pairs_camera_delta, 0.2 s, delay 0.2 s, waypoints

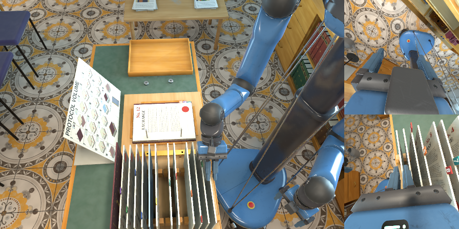R 135 213 890, 3 96 27, -100 4 -3, 13. L 410 337 907, -1 56 83, -48 -73 49, 94. Base. Camera 1105, 1 -56 -83

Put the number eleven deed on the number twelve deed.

R: position x=+0 y=+13 z=+22 rotation rx=+2.2 ry=-0.3 rz=+0.2 | L: position x=+0 y=+0 z=+0 | base forward=+0 left=+0 turn_left=+0.0
